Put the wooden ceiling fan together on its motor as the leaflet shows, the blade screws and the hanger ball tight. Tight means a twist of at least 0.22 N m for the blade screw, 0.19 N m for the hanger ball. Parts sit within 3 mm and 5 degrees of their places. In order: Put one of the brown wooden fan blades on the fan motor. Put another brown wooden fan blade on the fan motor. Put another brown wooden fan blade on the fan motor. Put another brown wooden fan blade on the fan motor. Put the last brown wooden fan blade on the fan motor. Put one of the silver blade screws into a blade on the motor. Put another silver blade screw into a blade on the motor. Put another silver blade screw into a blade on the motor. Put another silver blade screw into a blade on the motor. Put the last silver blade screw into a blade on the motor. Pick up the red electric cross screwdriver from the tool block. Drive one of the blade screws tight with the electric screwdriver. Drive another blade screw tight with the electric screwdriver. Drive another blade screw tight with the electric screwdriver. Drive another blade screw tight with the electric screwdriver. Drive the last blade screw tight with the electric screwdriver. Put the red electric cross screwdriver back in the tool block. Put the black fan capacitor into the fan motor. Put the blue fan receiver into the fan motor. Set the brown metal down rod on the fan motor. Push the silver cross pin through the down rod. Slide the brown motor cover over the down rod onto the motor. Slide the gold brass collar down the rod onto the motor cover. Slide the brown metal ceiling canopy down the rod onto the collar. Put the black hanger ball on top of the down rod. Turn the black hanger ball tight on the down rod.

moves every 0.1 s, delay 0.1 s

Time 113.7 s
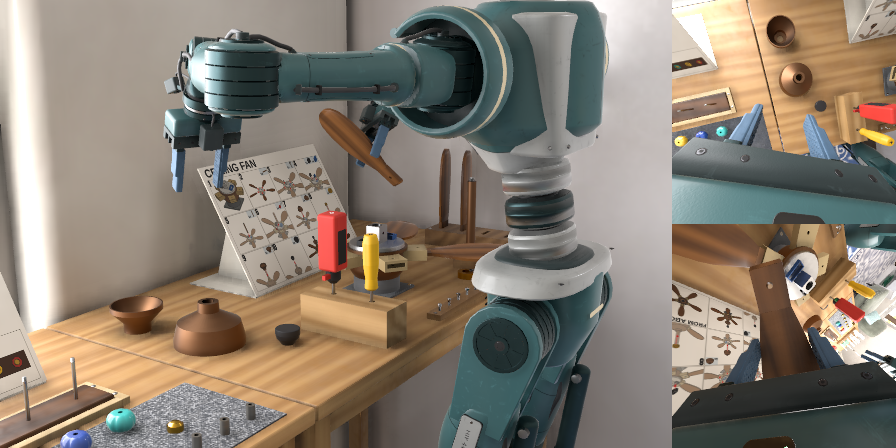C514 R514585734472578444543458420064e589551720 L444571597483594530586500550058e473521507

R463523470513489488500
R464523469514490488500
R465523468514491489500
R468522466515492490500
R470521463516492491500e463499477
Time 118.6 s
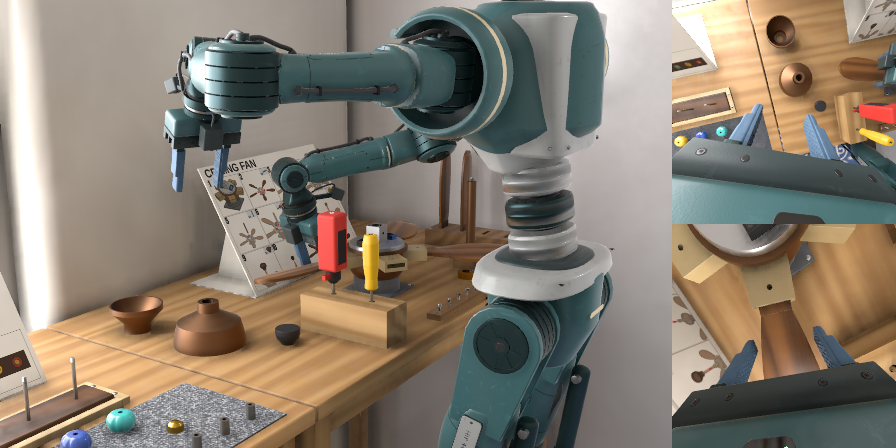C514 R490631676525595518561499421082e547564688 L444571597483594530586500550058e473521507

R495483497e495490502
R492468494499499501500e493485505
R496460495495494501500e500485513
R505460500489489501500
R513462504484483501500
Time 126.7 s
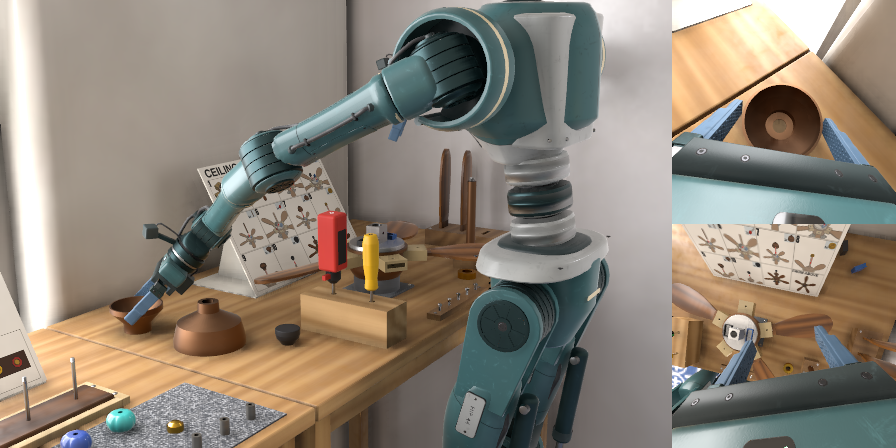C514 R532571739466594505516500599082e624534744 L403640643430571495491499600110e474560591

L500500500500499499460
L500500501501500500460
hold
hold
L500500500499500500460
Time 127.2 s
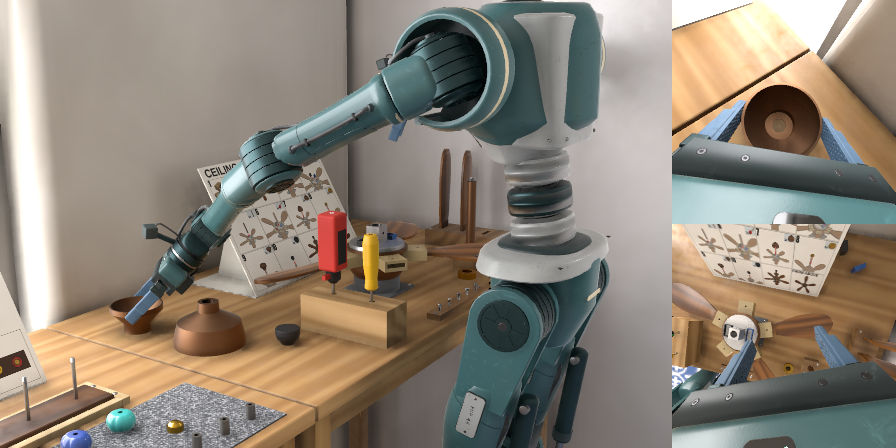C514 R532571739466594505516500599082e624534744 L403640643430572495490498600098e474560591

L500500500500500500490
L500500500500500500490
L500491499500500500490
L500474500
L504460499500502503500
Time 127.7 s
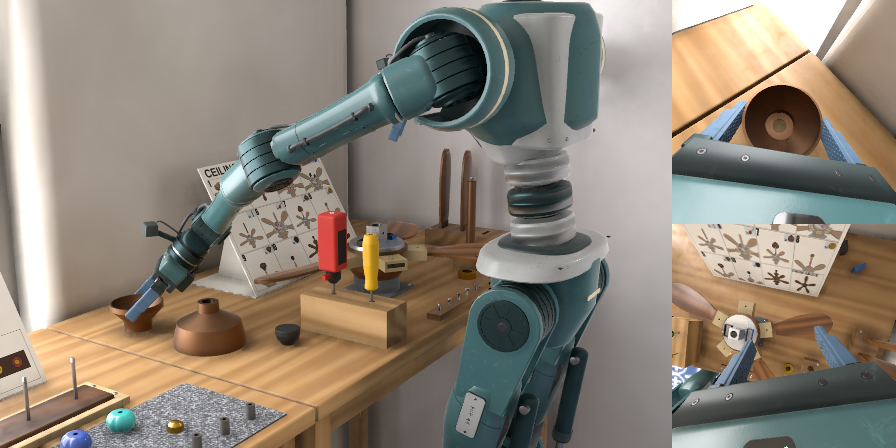C514 R532571739466594505516500599082e624534744 L403639643430572494491499600098e473559591

L514455497501505507500e485477464
L525457492502509511500e487478457
L534463487502512513500e492483454
L540471483501513512500e497487456
L542477479500513510500
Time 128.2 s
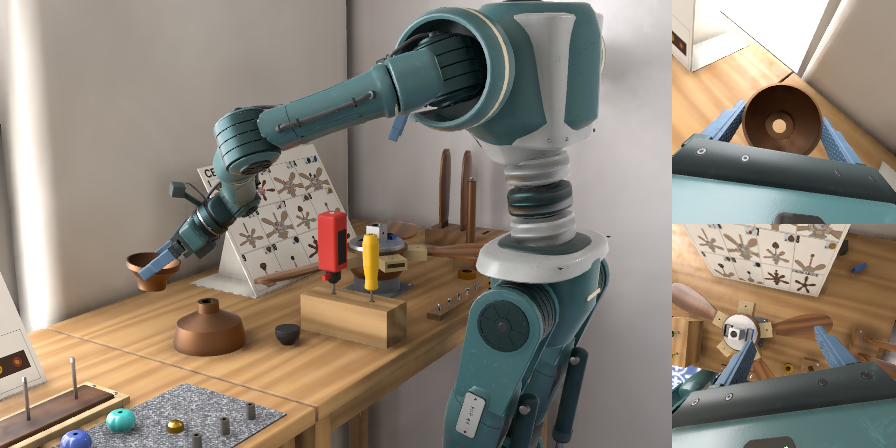C514 R532571739466594505516501599082e624534744 L415616639420559507506496600098e467548571

L544483476498513508500
L545489473497514505500
L545494471497514503500e509491460
L544499470496514502500e511491461
L544505469496515500500e514491461
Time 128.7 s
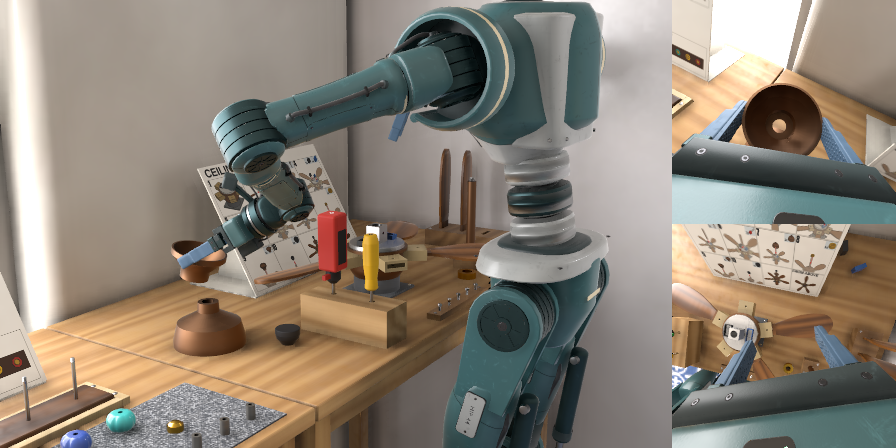C514 R532571739466594505516501599082e624534744 L436608627418552524528500596098e470544549

L545511468496516498500
L543515469496516496500
L542520469495517494500
L540524470495518493500
L539528471496518492500
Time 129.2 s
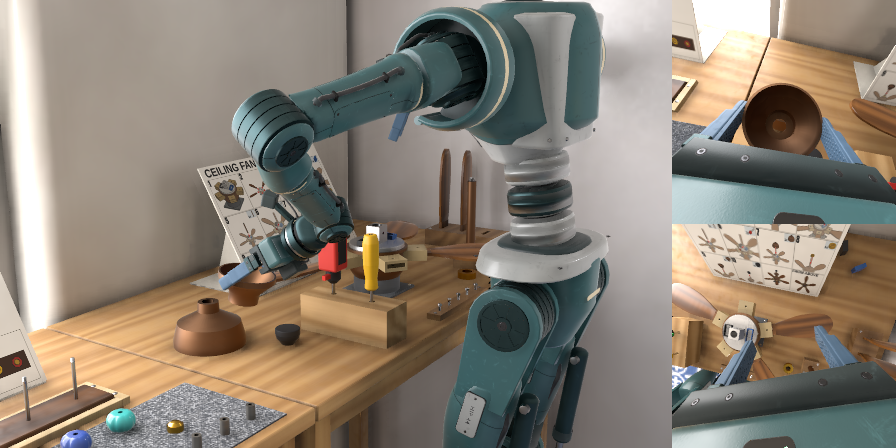C514 R532571739466594505516501599082e624534744 L460614611430558543555505583098e480539528

L535530474497517492500
L530530477497516492500
L524526481497514493500
L518520485497510494500
L512513490498506496500
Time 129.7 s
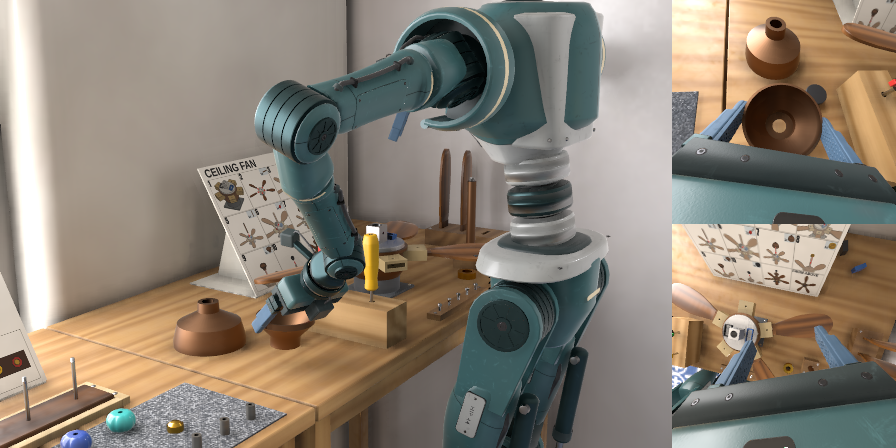C514 R532571739466594505516500599082e624534744 L479630597456569557579499561098e488535518

hold
L501501499
L500499500500500500500
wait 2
L499506500
L498511500501501500500
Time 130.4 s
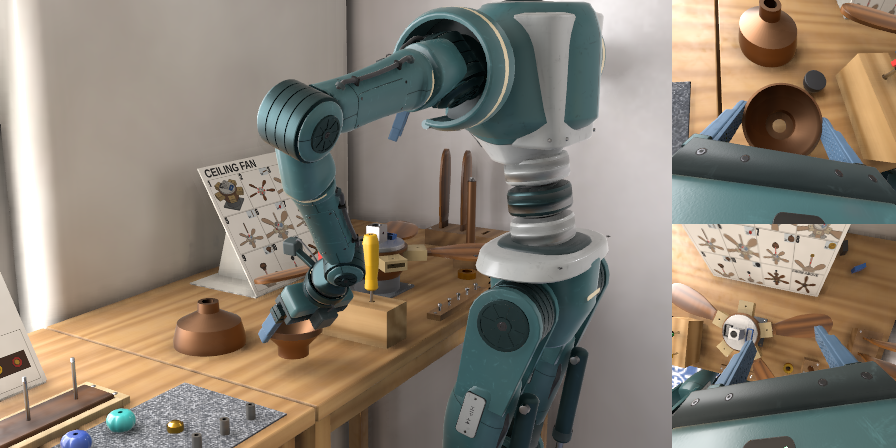C514 R532571739466594505516500599082e624534744 L481632595460571558581498558098e489535517

L498511500
L500508500
L500509500
L500510500
L500507500
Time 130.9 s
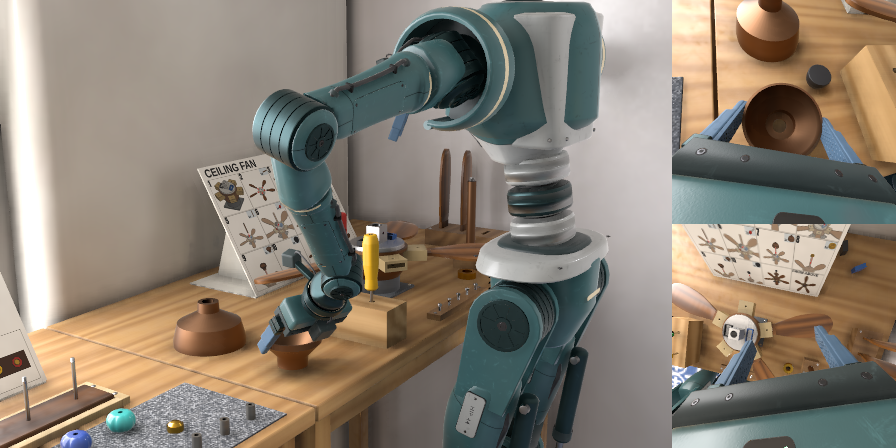C514 R532571739466594505516500599082e624534744 L481637595461571559582497558098e487538520

hold
hold
R495508511501503503460 L500502499499500500512
R489516523503506506460
R484522532503508508460 L500501500
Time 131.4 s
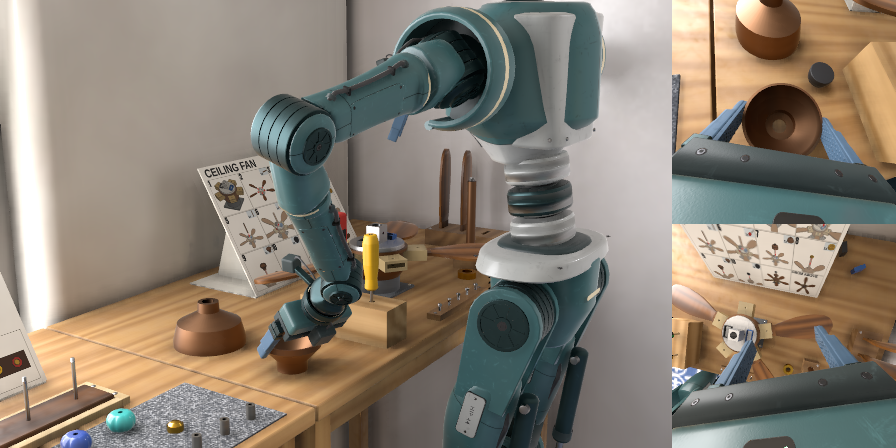C514 R531572740465593506518500598082e624534743 L480639595461571559582497558102e487539521

R482524536504509510460
R481527539505509511460
R481527539505509511460 L500497500
R481527540505510511460 L500483500
R481526540505510511463 L499468502500499500500
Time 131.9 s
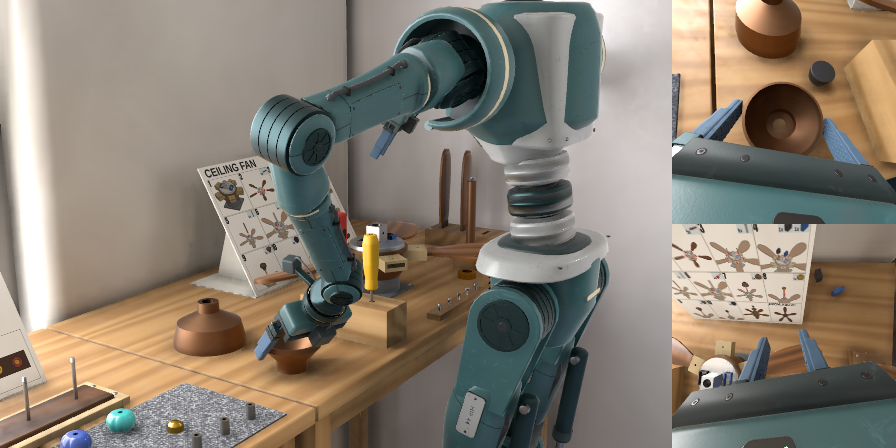C514 R521585759451585519533498594037e623540743 L481639595461571558582498558110e487539520

R482526540505510511500 L492465508497496502500
R482525539505510511500 L484470516493492504500
R483524536504509510500 L473479523488489504500
R485520531504508508500 L466487526485488503500e471510533
R489516525503507507500 L461484524485489501500
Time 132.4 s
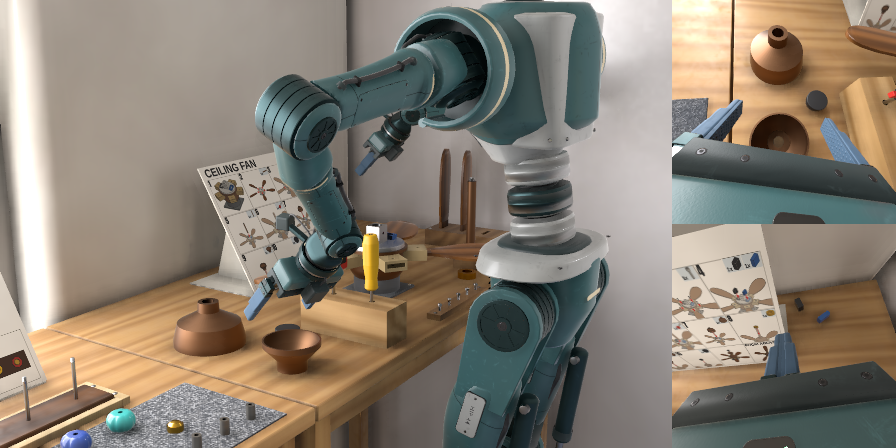C514 R511599780441573535550499587000e616549741 L474623601452574547575507566110e487534519

R492511517502505505500 L461477519486492498500
R496505509 L466468515489496494500
R498501503501501501500 L472461513492500491500
R500500501 L479456511495504490500
L485453511497507489500
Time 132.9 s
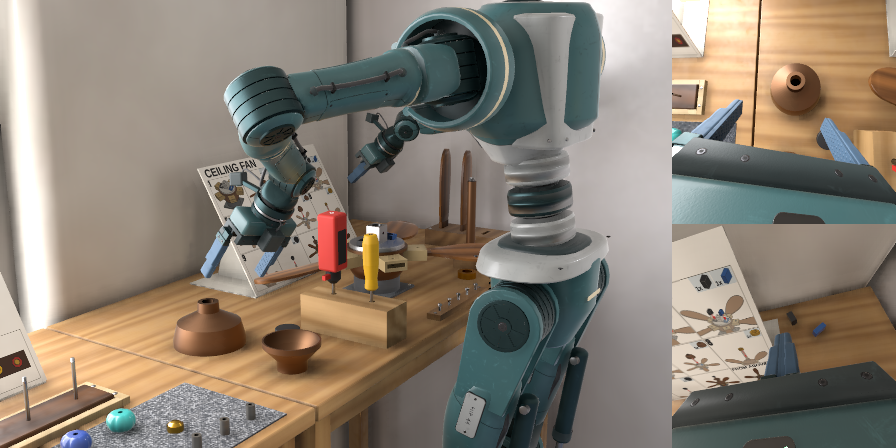C514 R507604788439567541556500583000e611554740 L454609611453585524569519570110e477530530

L490451510499508489500
L495450509500509489500
L499451507500510490500e503484497
L501454506501509491500
L502463505501508493500
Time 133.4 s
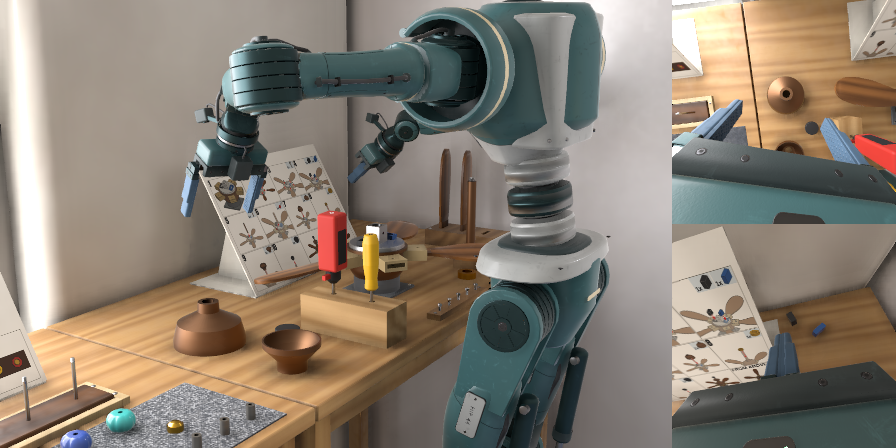C514 R507604788439567542556500583000e611554740 L449583616473592528581506558110e478522528

L502473504500506495500
L501485502500503497500
L500495501
hold
hold
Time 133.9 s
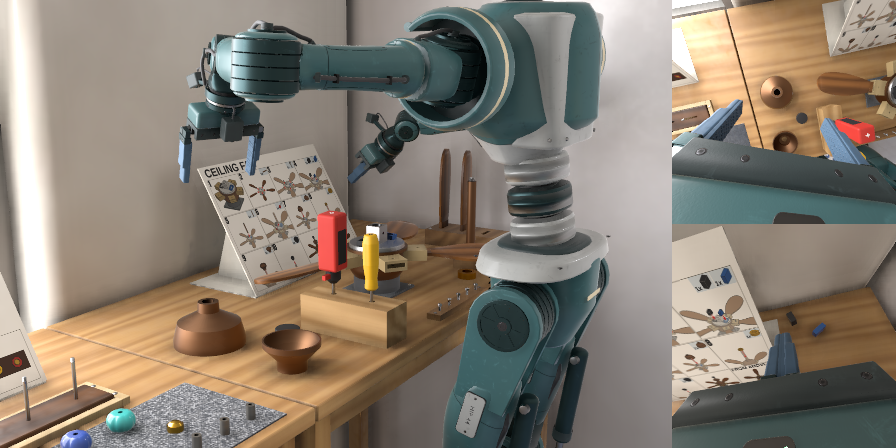C514 R507605788439567542556500583000e611554740 L449570618483594531586499550110e478519528

hold
hold
L500501500
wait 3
R489512507
R478523514500499501500
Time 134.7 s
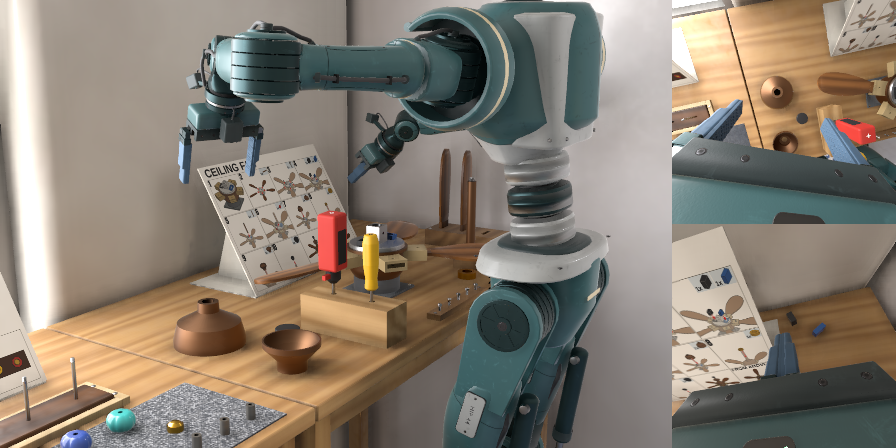C514 R507605788439567542556500583000e611554740 L449571618483594531586499551110e478519528

R472529515 L499501500
R474526513
R477516499e471505495
R481505485
R482500477
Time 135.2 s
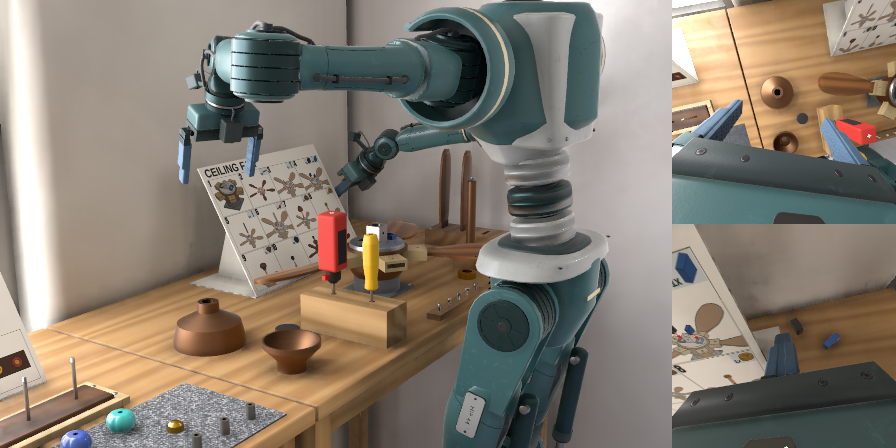C514 R495617792438567541556501583000e594559737 L449571618483594530586499551110e478519528

R483501475
R483500476
R482500475
R483500475
R483500475
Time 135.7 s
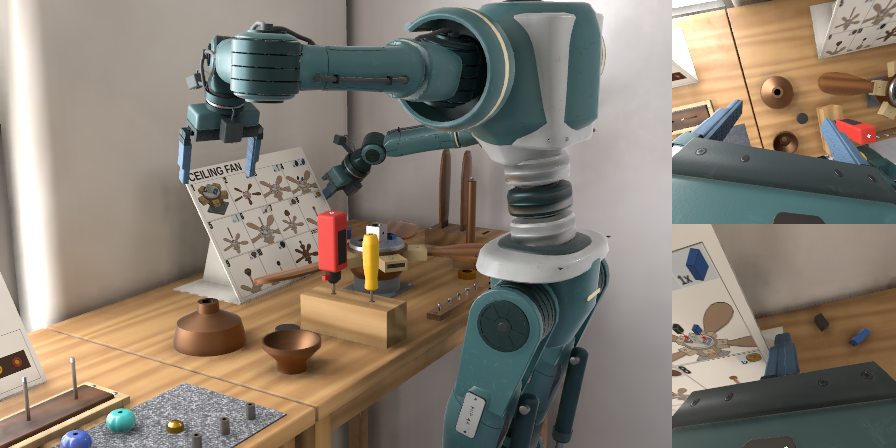C514 R486617780438567541556501583000e590563734 L449571618483594530586499551110e478519528

R483500476
R483500476
R483500476
R483500476
R484500477
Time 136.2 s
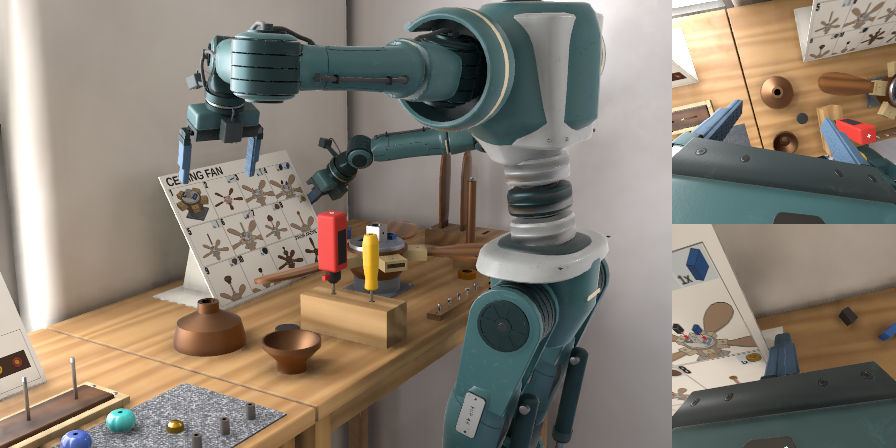C514 R477617767438567541556501583000e584567730 L449571618483594531586499551110e478519528

R487500481e489501495
R492500489
hold
R500500500
hold
